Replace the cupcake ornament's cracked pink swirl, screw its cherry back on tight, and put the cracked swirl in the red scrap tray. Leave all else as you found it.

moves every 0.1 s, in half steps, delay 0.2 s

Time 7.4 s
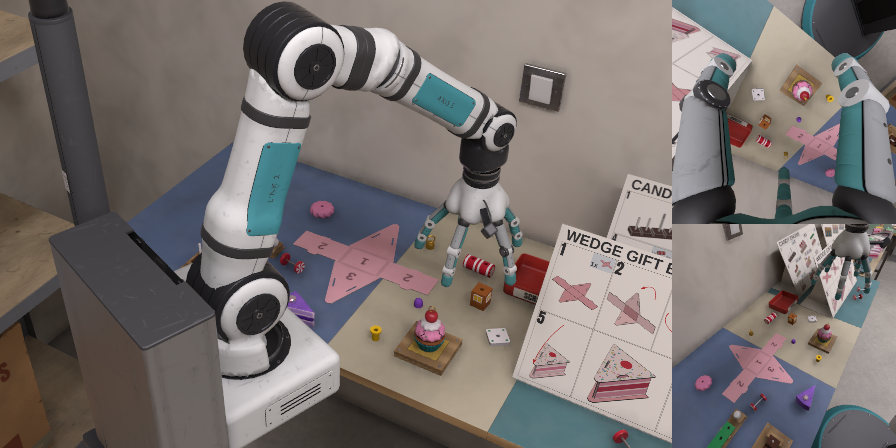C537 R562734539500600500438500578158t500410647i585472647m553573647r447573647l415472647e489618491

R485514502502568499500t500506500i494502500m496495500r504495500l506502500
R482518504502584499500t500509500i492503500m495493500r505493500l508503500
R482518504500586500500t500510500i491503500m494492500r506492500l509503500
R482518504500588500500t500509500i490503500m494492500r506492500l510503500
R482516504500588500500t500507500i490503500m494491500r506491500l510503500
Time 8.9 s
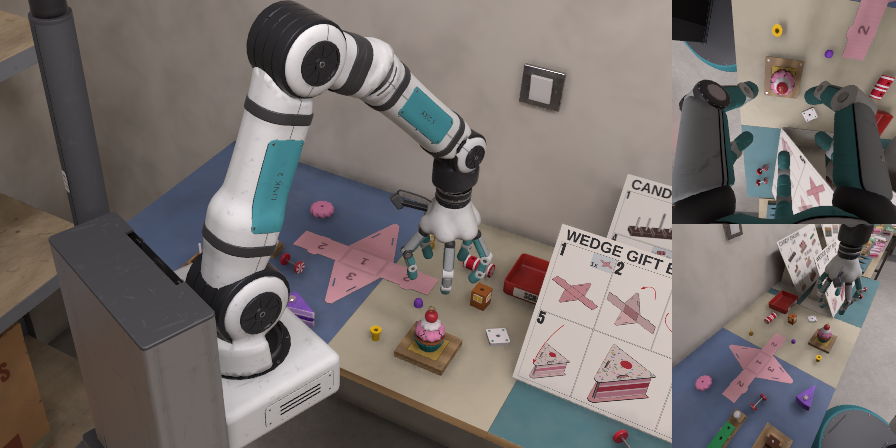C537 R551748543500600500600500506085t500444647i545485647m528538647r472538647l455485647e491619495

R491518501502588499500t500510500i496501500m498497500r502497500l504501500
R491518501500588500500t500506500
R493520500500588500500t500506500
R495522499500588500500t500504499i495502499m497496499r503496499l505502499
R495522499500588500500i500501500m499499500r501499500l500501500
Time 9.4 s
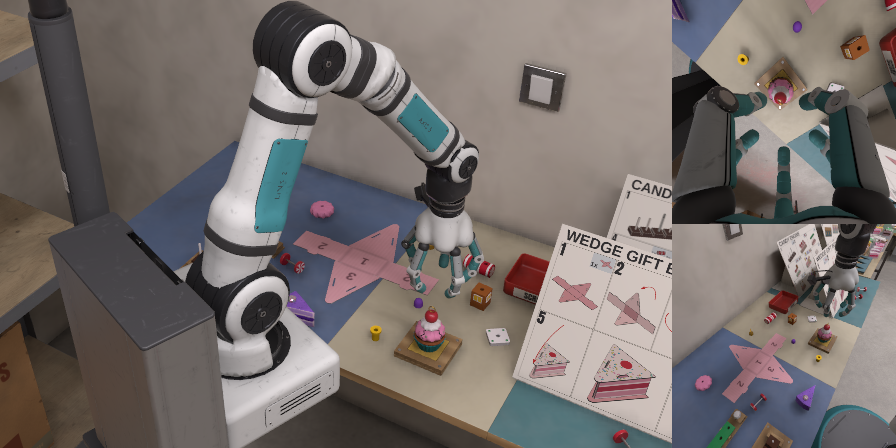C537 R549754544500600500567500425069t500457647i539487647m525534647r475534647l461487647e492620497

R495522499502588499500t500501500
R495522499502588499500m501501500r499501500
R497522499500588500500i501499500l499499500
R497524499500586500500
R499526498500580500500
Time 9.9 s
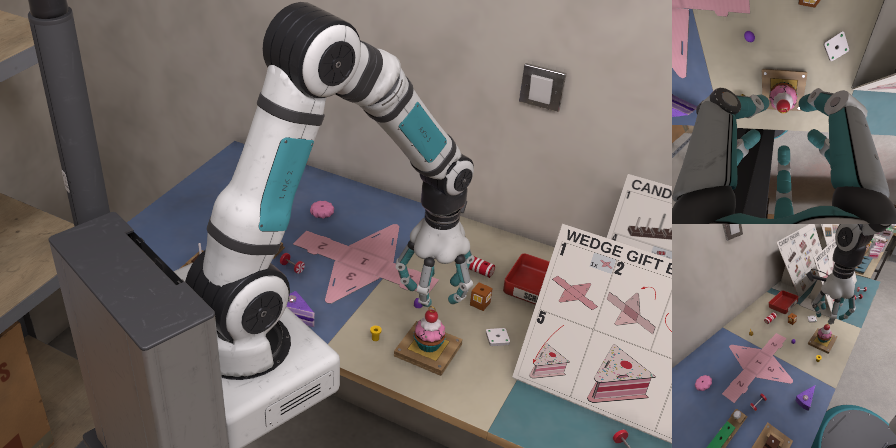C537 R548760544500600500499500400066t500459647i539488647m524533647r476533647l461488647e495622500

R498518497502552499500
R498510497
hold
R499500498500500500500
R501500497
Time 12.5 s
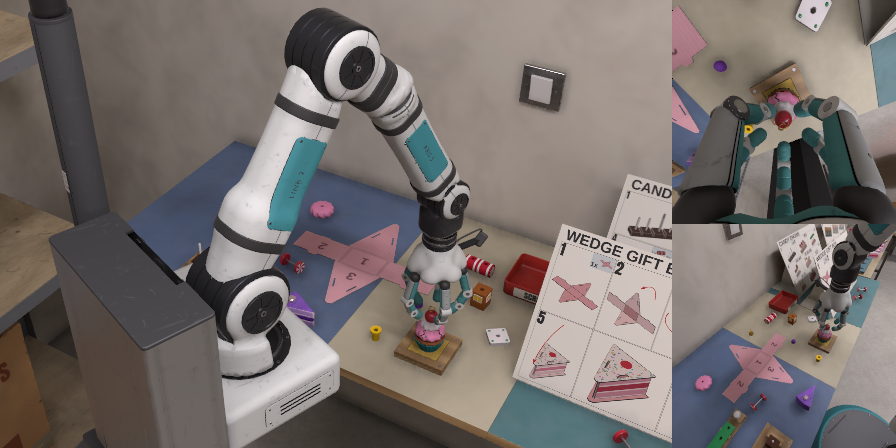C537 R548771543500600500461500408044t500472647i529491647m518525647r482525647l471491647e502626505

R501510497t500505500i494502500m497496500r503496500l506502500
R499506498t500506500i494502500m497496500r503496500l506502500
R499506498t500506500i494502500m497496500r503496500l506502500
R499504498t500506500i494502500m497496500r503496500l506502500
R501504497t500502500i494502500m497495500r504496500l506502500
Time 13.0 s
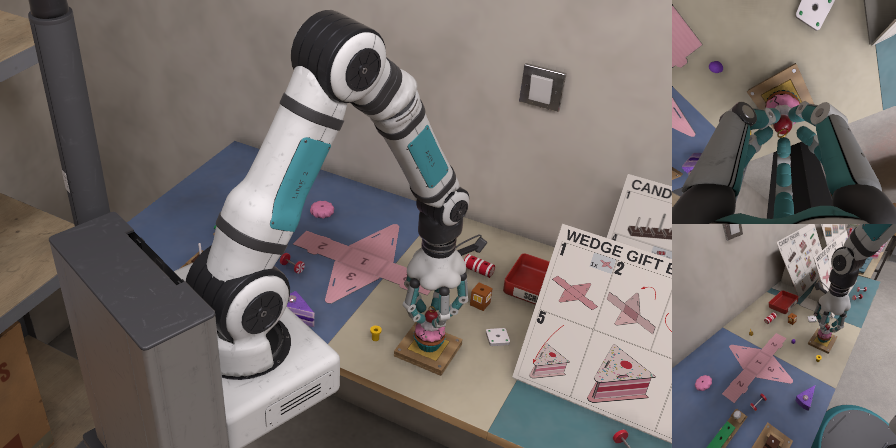C537 R548774543500600500461500408029t500481647i520493647m514519647r486519647l480493647e503627506

Rt500499499i494502499m496495499r504495499l502501499
Ri498501499m496495500r502497500
Rt500502499i496501498m499499499r501498499l505501498
Rt500507497i491503495m496495496r504494496l510503495
R498500497t500510496i486505492m494491493r508490493l515505492
Rt500511495i484506491m492489493r509488492l517506491
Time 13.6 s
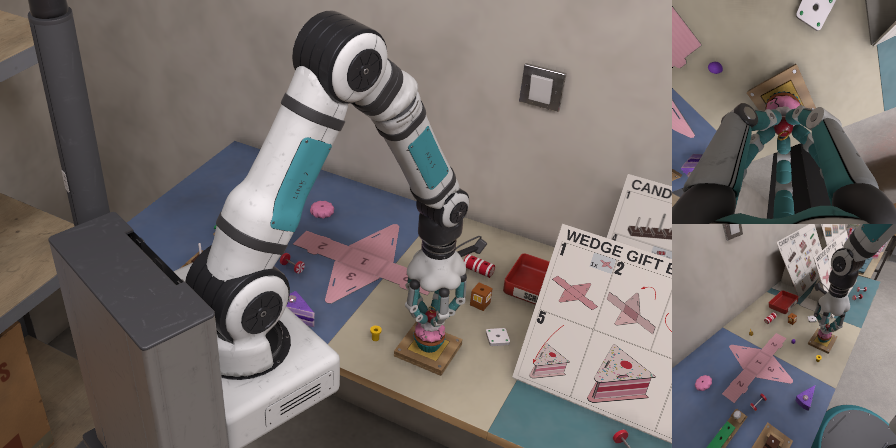C537 R548774543500600500461500408020t500483646i516495647m511514646r489515647l483494647e504627506

R498500497500492500500i484505491
R500500496500456500500
R500500496500416500500m492489493
R500500496498396501500m493489493
R500500496498390501500
R500500496500390500500
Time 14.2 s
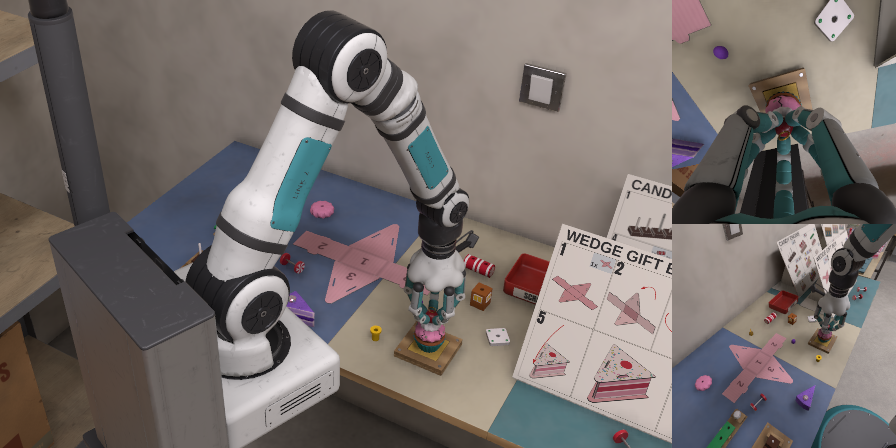C537 R548774543500600500501500400019t500484646i516495647m510514646r489515646l483494647e504627506

R500500496500390500500
R500500496500390500500
R500500496500390500500
R500500496500390500500i484503492
R500500496500390500500
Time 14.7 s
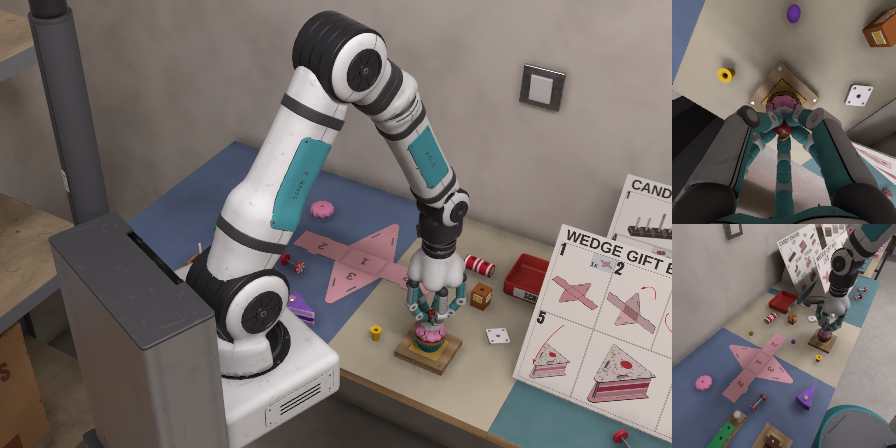C537 R548774543500600500590500455019t500484646i516495647m510514646r489515646l483494647e504627506

R500500496500390500500
R500500496500390500500
R500500496500390500500
R501500497500390500500
R501500497500390500500
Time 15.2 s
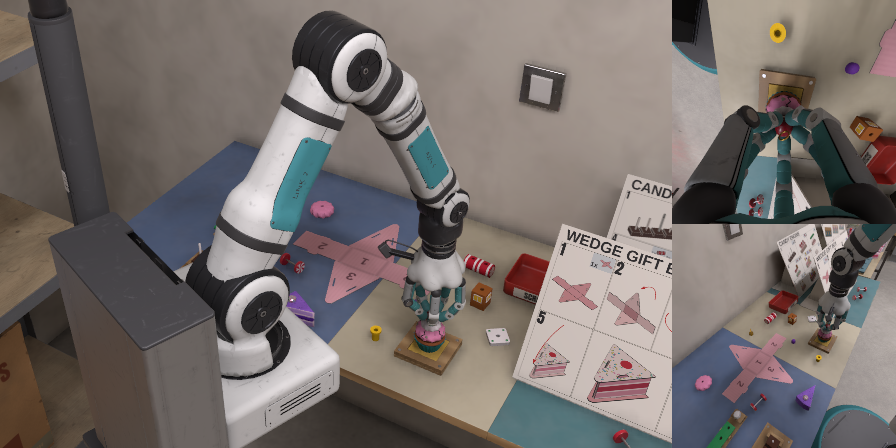C537 R548774543500600500591500542019t500484646i516495647m510514646r489515646l484495647e504627506

R501500497499390498500
R501500497501392497500
R501500497502392499500
R501500497500390500500
R501500497500390500500
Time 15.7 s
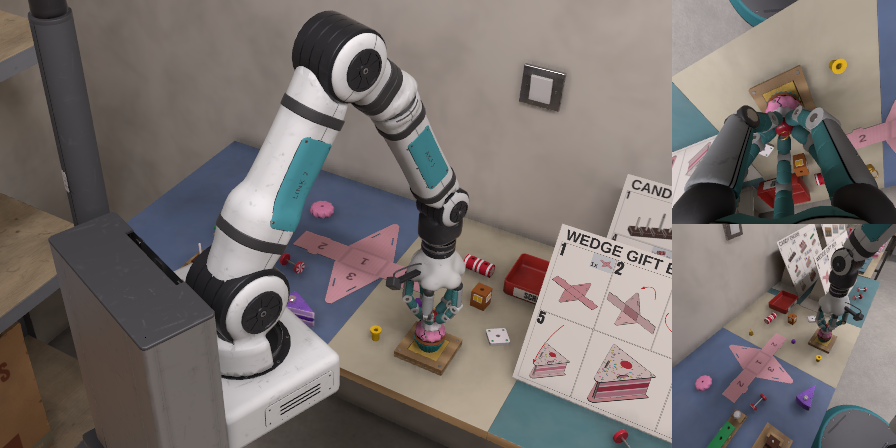C537 R548774543500600500514500599019t500484646i516495647m510514646r489515646l484495647e504627506

R501500497500390500500
R501500497500390500500
R499500498500390500500
R499500498502390499500
R499500498502390499500
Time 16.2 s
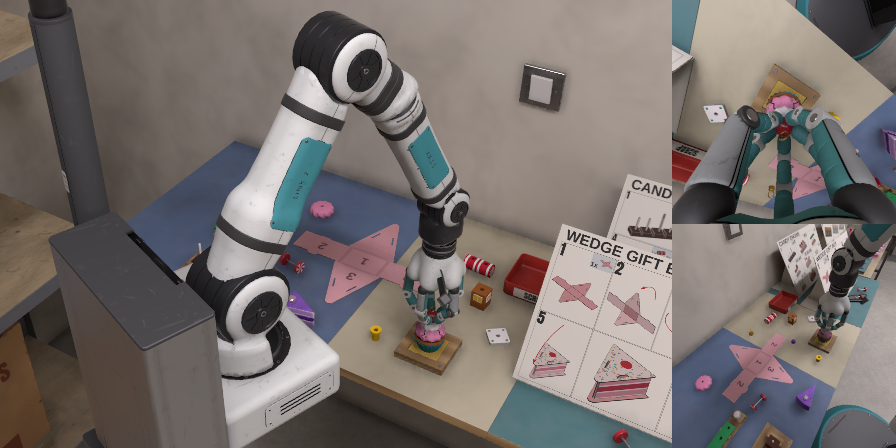C537 R548774543500600500424500565019t500484646i516495647m510514646r489515646l484495647e504627506

R499500498500390500500
R499500498500390500500
R498500497500398500500
R498500497500436500500
R498500497500474500500
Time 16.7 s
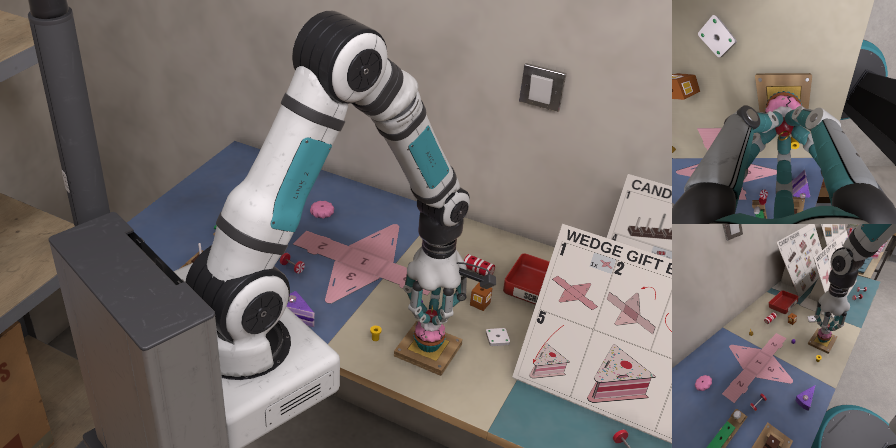C537 R548774543500600500407500464019t500484646i515495647m510514646r489515646l483495647e504627506

hold
Ri484504491m493489493r507487493l515506492
Rt500507497i488503494m495492495r505490495l512505494
Rt500502499i496501498m498497498r502497498l504502498
Rt500500499i501500500m500501500r500501500l500500499
Rt500500499l500500499
Rt500499500m501501500r500501500l500500499
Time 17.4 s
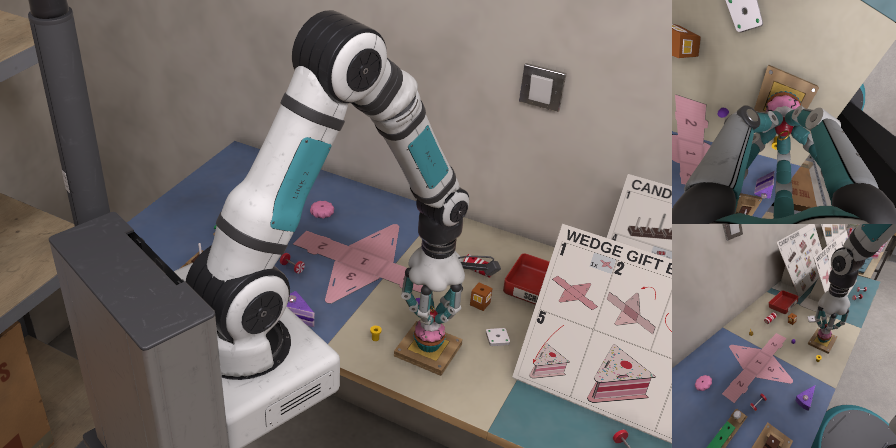C537 R548774543500600500411500454022t500482646i517494648m511515646r488516647l482494647e503627506

Rt500499500i501500500l499500500
R500500496500508500500t500497500i503499500m502503500r498503500l497499500
R501500497500546500500t500495500i506498499m503504500r497504499l495499500
R499500498500584500500t500495500m502503500
R499500498500604500500t500497500i503499499r499501500l498500499
R499500498500608500500t500499500l500500499
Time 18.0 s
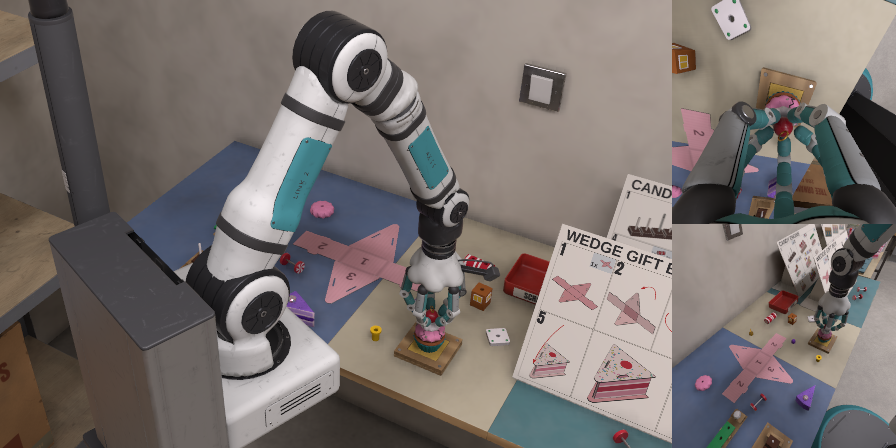C537 R548774543500600500401500484030t500477646i522493647m514518646r486519646l478493647e504627506

R501498497502608499500t500501500
R501498497502608499500i499500500r501499500
R501500497500608500500
R499500498501608502500
R499500498501608502500
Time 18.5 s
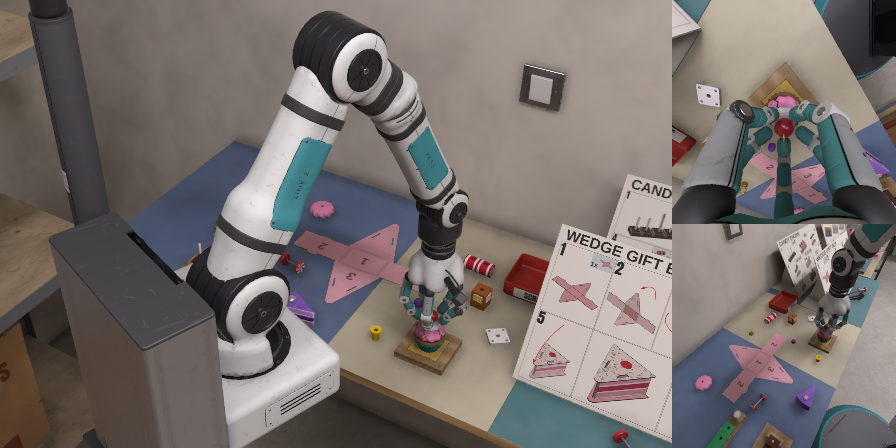C537 R548774543500600500433500574031t500477646i522493646m514519646r486519646l478493646e504627507

R501500497500608500500
R501500497500608500500
R499498498500608500500
R499498498500608500500
R499498498500608500500
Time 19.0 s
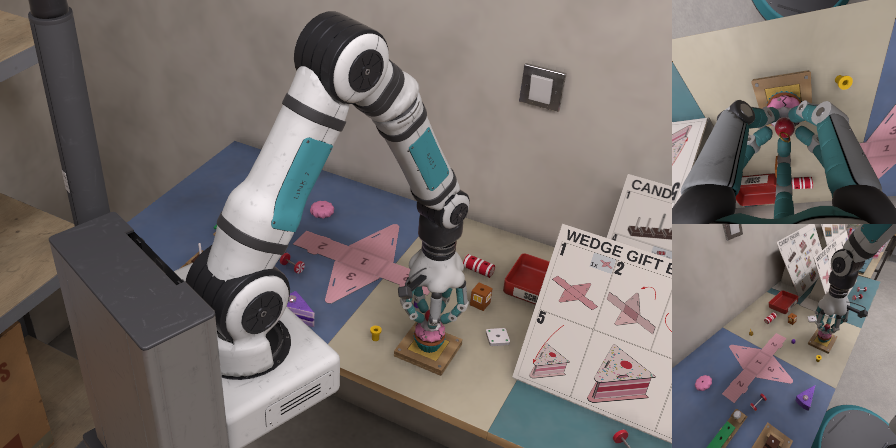C537 R548775543500600500535500594030t500477646i522493646m514519646r487519646l478493646e504627507

R501500497500608500500
R501498497500608500500
R499498498500608500500
R498498497502608499500
R498498497502608499500
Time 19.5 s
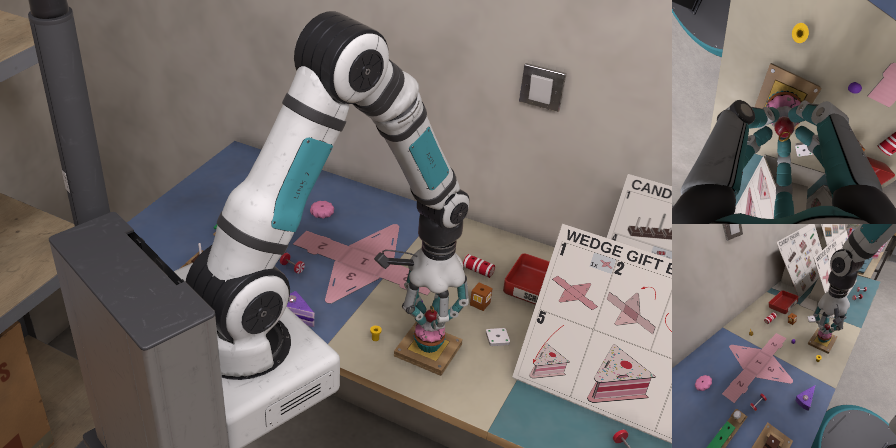C537 R548775543500600500598500521030t500477646i522493646m514519646r487519646l478493646e504627507

R501498497501608502500
R501498497501608502500
R501500497500608500500
R499498498500608500500
R499498498500608500500
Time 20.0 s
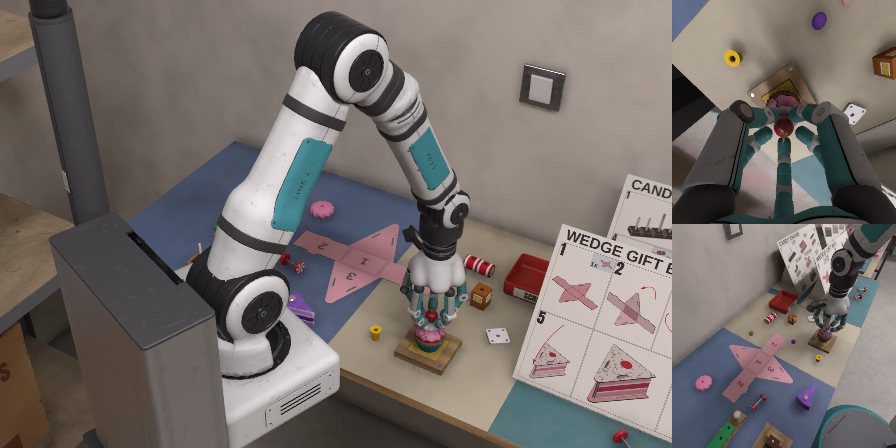C537 R548775543500600500578500437030t500477646i522493646m514519646r487519646l478493646e504627507

R501498497500608500500
R501500497500608500500
R499498498500608500500
R498498497500608500500
R498498497500608500500
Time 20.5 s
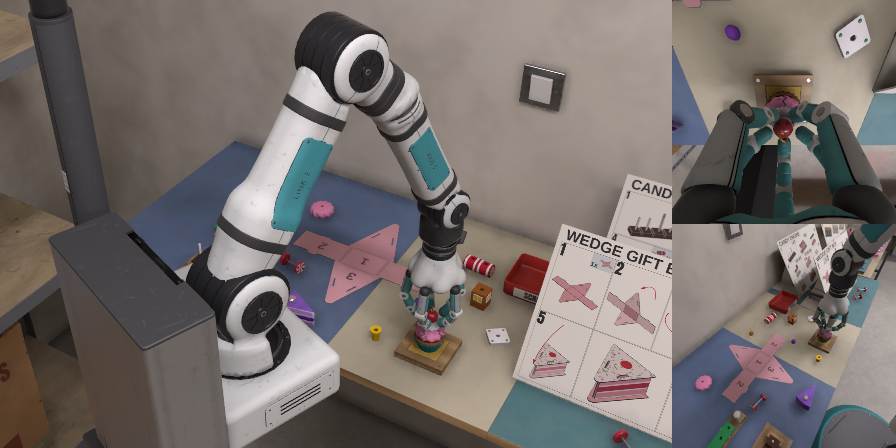C537 R548775543500600500480500402030t500477646i522493646m514519646r487519646l478493646e504627507

R501498497500580500500
R501498497500538500500
hold
hold
hold
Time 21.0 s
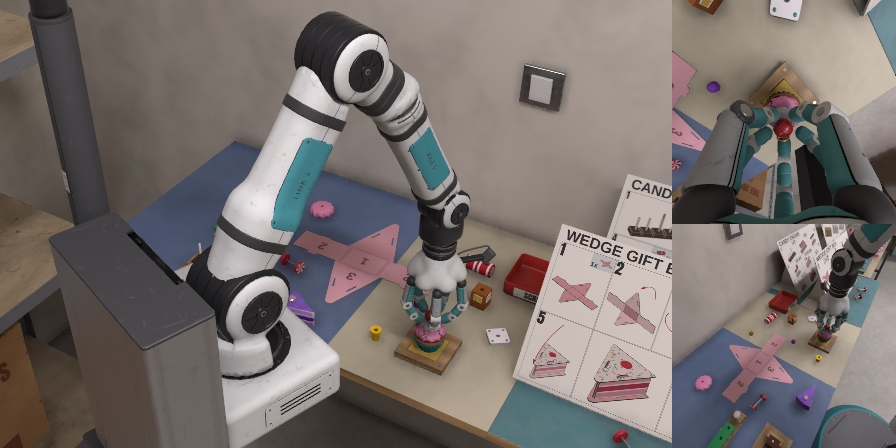C537 R548775543500600500437500422030t500477646i522493646m514519646r487519646l478493646e504627507

Rt500503500i497501500m498497500r502497500l503501500
Rt500505500i496502500m497496500r502496500l504501500
Ri496502500r503496500
R499498498500494500500t500505500i495502500m497496500r503496500l504501500
R499498498500456500500t500499500i495501500m497496500r500500499l504501500
R499500498500416500500t500501499i499500500m499499500r501498499l501500500
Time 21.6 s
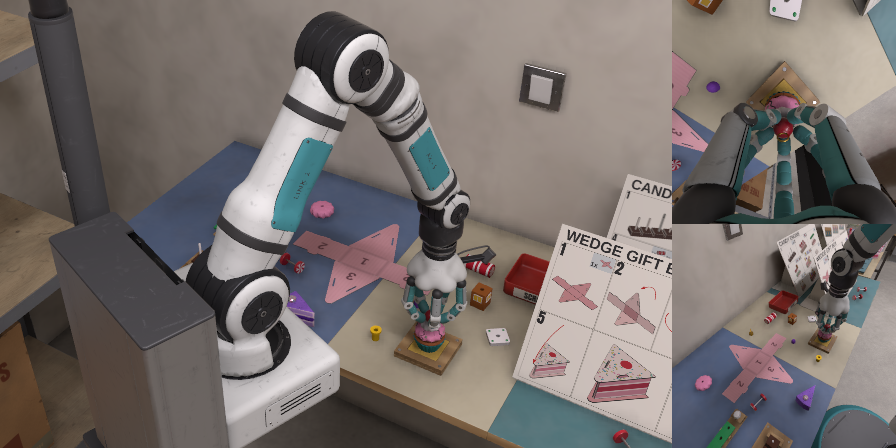C537 R548775543500600500438500421023t500481647i518494647m511515647r488516647l481494647e504627507

R499500498502398499500t500506497i495501497m497496497r504494497l505502497
R499500498502396499500t500510496i490503494m494492494r508490495l510504494
R500498496500394500500t500512494i486504492m492489492r509488492l513505492
R500498496500394500500
R501498497500394500500t500510495l512505493
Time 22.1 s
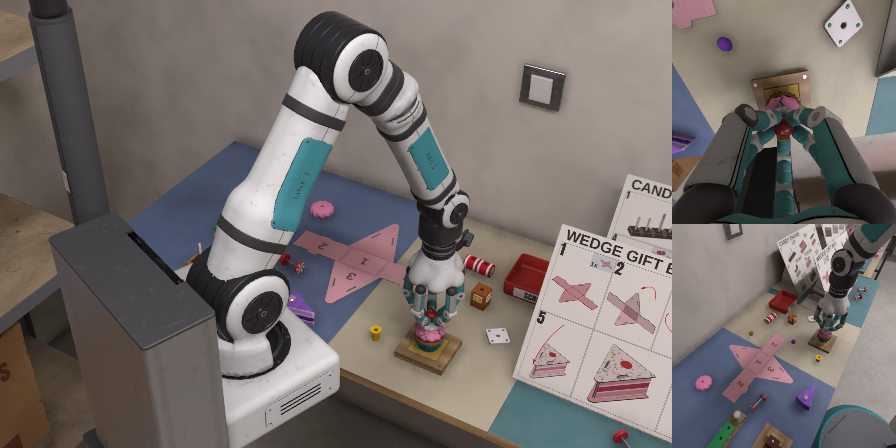C537 R548775543500600500522500402020t500482647i516495646m510514646r490515647l482494646e504627507

R499498498500394500500m493489493
R499498498500394500500i487502493
R499498498500394500500
R501498497500394500500
R501498497500394500500
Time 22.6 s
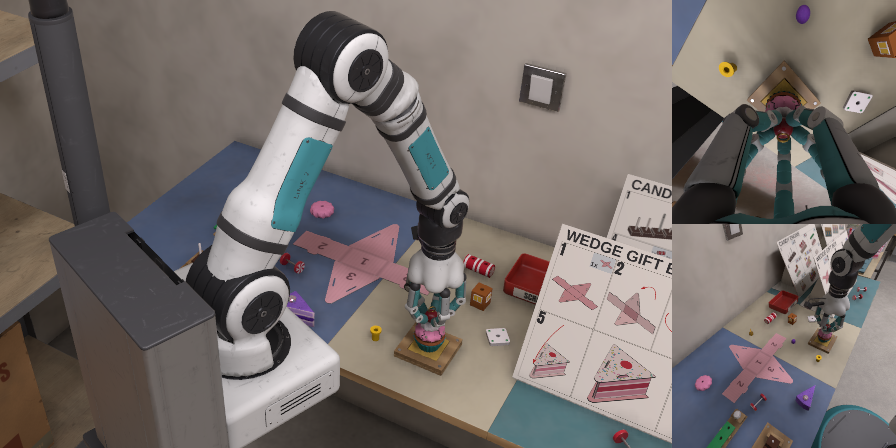C537 R548774543500600500589500454019t500482647i516495646m510514646r490515646l483494646e504627507

R500498496500394500500
R500498496500394500500
R501498497500394500500
R499498498500394500500
R499500498500394500500m494489493r507488493l512506493
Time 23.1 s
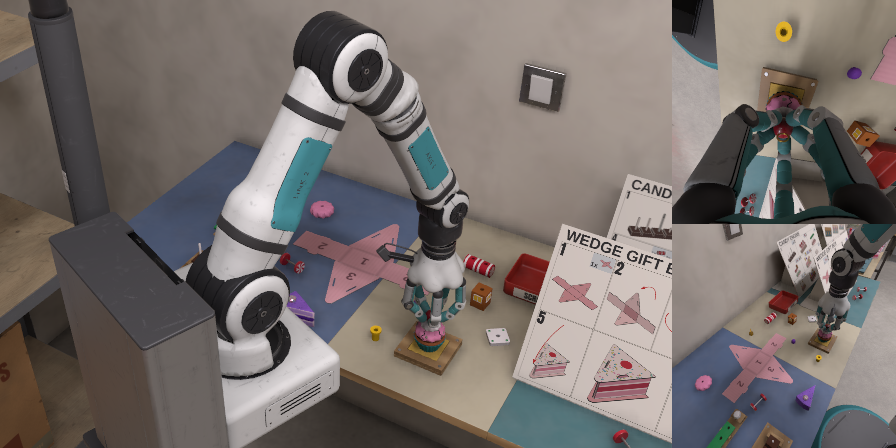C537 R548774543500600500588500548019t500482647i516495646m510514646r490515646l483494646e504627506

R501498497500394500500
R501498497500394500500
R501498497500394500500
R499498498500394500500
R499498498500394500500
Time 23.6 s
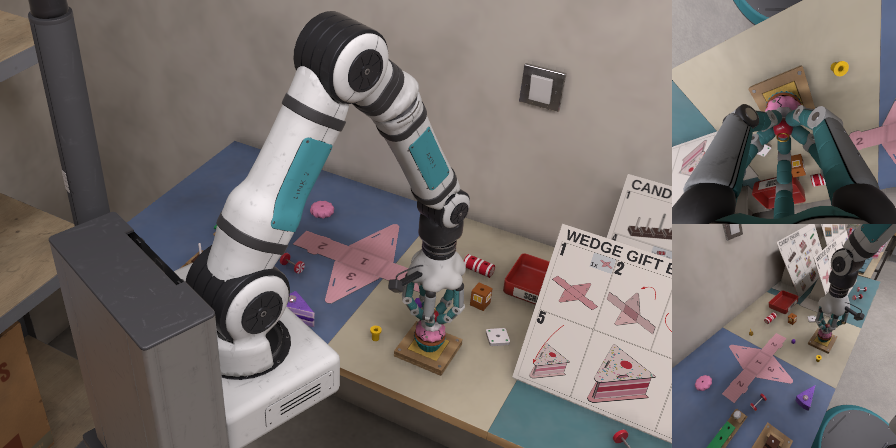C537 R548774543500600500509500600019t500482647i516495646m510513646r490515646l482494646e504627507

R498498497502394499500
R500498496502392499500
R501498497500394500500
R501498497500394500500
R499498498500394500500
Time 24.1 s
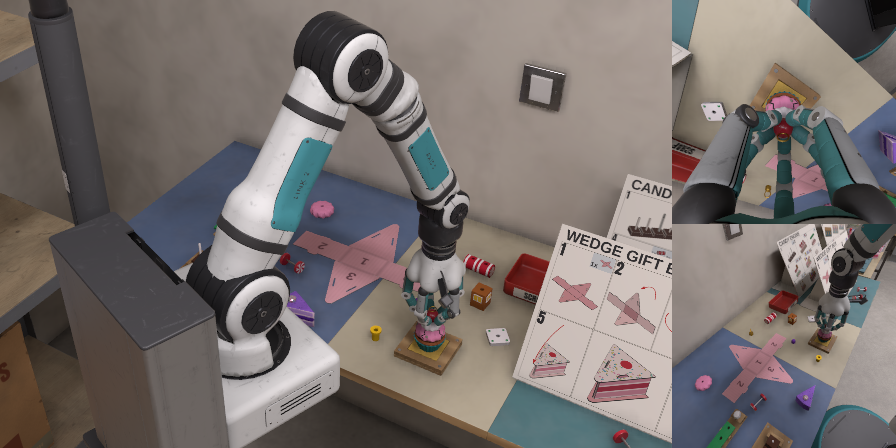C537 R548774543500600500422500563019t500482647i516495646m510513646r490515646l482494646e504627506

R499498498502394499500i487502492r506488493
R499498498502394499500
R500498496500400500500
R500498496500436500500
hold
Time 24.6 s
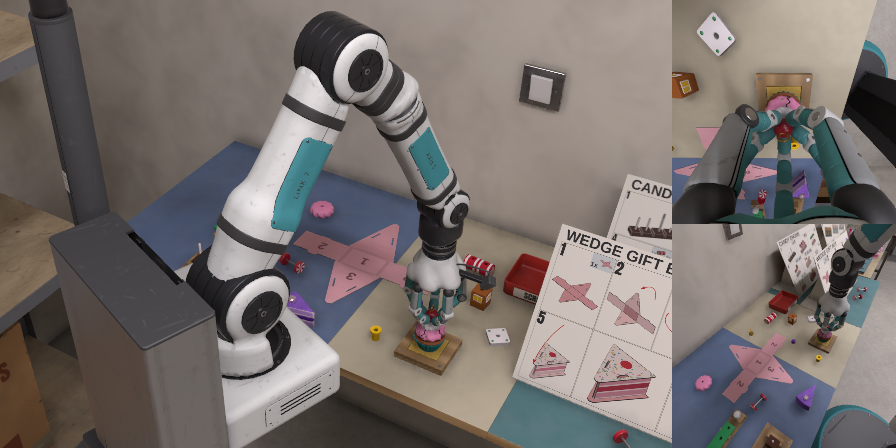C537 R548774543500600500404500471019t500482647i516495646m510513646r490515646l482494646e504627507

R499498498
hold
Rt500508496i490501495m495492495r504491495l509505495
Rt500503499i497500499m498497499r501497499l503502499
Rt500499500i501500500m500501500r500501500l499500500
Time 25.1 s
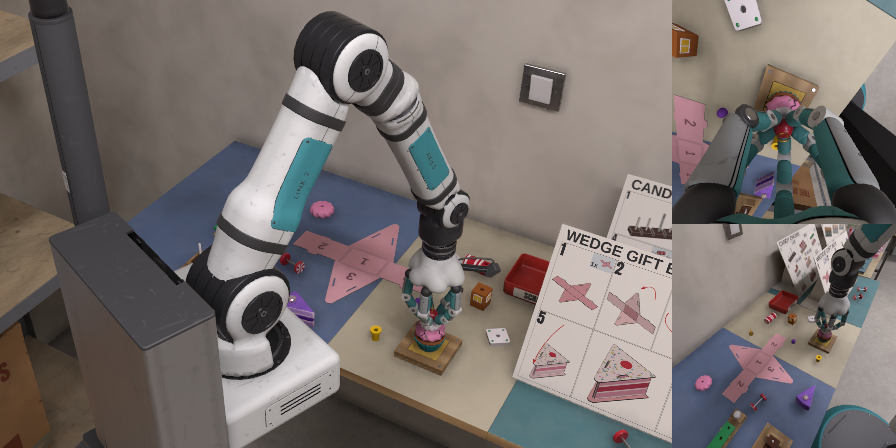C537 R548774543500600500411500454020t500482647i516495646m510513646r490515646l482494646e504627506

hold
Rt500499499m501500499r500500499
Ri501500499m501500499r499500499l499500499
R501498497500508500500t500497500i503499500m502502500r498502500l497499500
R501498497500544500500t500497500i503499500r498502500l497499500
R499498498500584500500i502499500m501502500l498499500
R499498498500604500500i501499500m501502500
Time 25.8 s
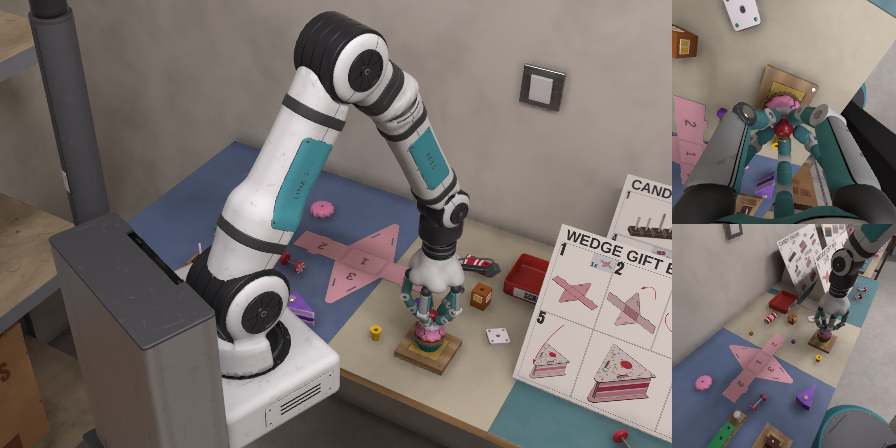C537 R548774543500600500409500459026t500478647i519494646m512516646r488517646l479493646e504627506

R499498498500608500500
R501498497500608500500
R501498497500608500500i501500500
R499498498500608500500
R499500498500608500500
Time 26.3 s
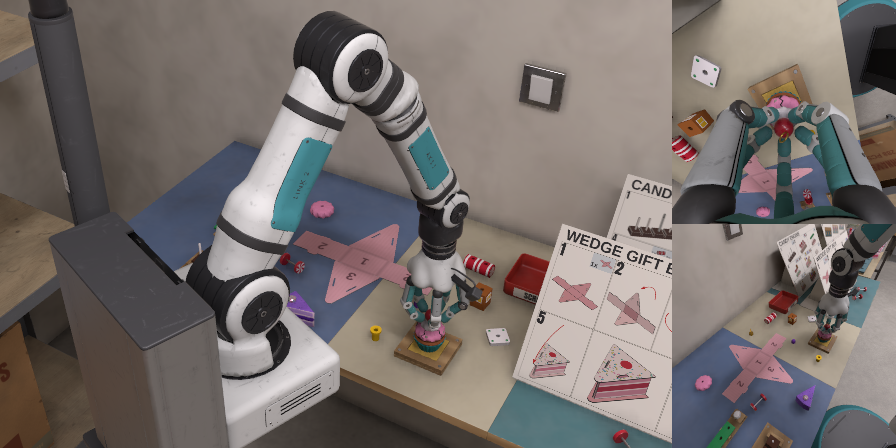C537 R548774543500600500414500551030t500477646i521493646m513518646r487519646l478492646e504627506

R499500498500608500500
R501498497500608500500i500500501
R501498497500608500500
R499498498500608500500
R499498498501608502500
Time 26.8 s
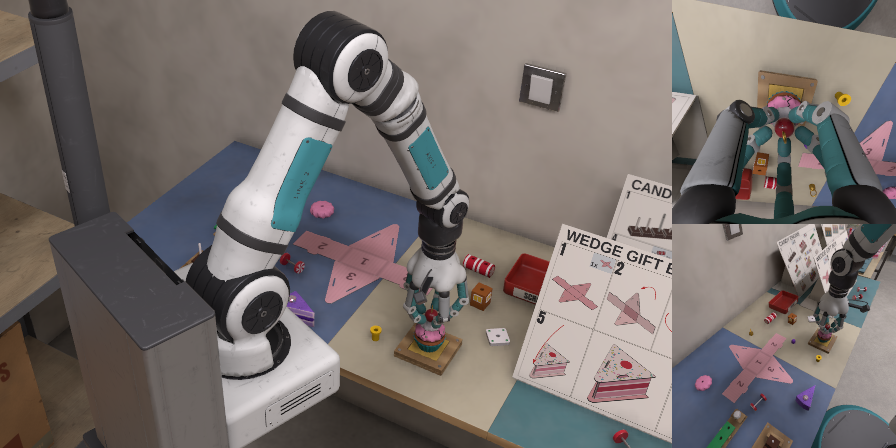C537 R548774543500600500496500600030t500477646i522493646m513518646r487519646l478492646e504627507

R499498498501608502500l500500501
R500498496500608500500
R500498496500608500500
R499498498500608500500
R499500498500608500500
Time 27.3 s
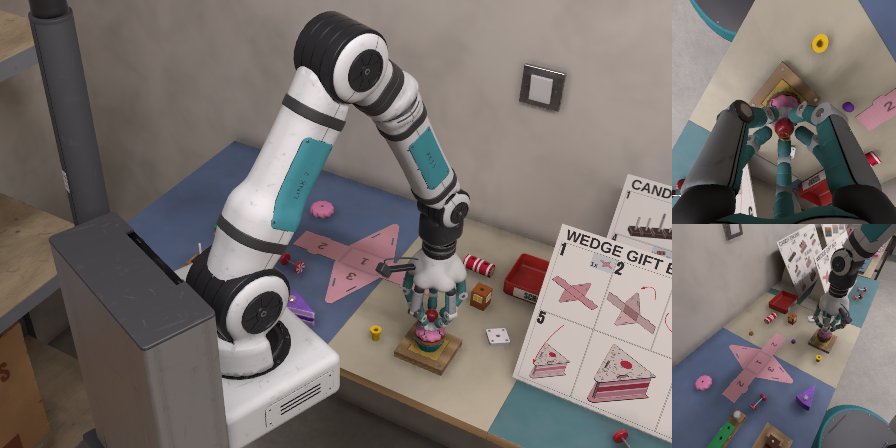C537 R548774543500600500582500558030t500477647i522493647m513518646r487519646l478492647e504627506

R501500497500608500500
R501498497500608500500
R499498498500608500500
R499498498500608500500
R499498498502608499500
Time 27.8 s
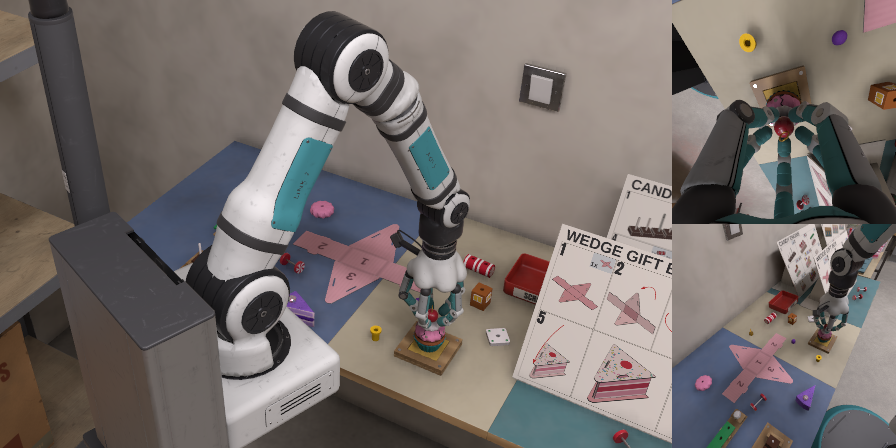C537 R548774543500600500593500463030t500477647i522493647m513518646r487519646l478492647e504627507

R501498497502608499500
R500498496500608500500
R500498496500608500500
R499498498500608500500
R499498498500608500500
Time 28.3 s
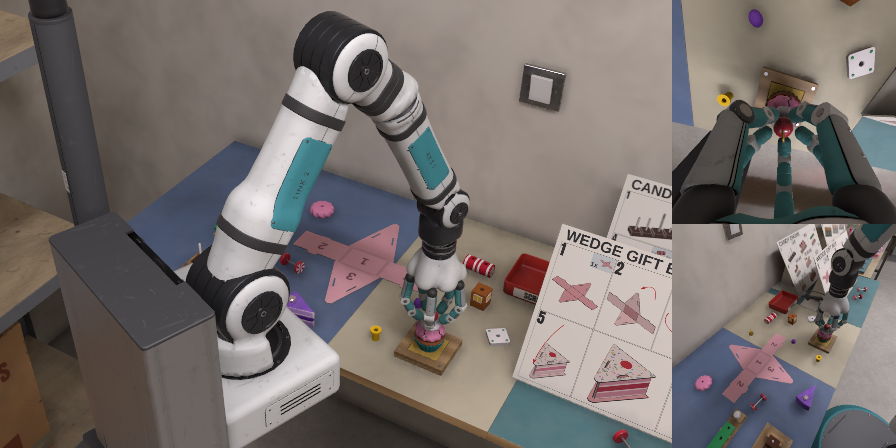C537 R548774543500600500519500402030t500477646i522493647m513518646r487519646l478492647e504627506

R499498498500608500500
R499500498500582500500
R499500498500538500500
R501498497
hold
